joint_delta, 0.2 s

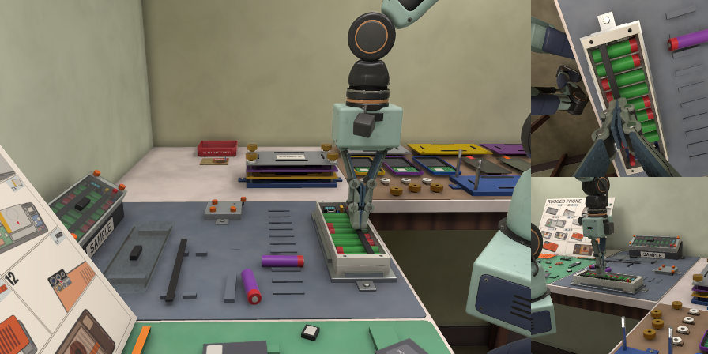R joints -35 -3 -9 139 0 44 -105, 287 122 879, 0 0 -100, 76 65 0, 0. Torso joints 250. Base. Camera -9 705 1146, 62 -72 -30, -76 -65 0

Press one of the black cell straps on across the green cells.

R501507499504502489495501 B500500500
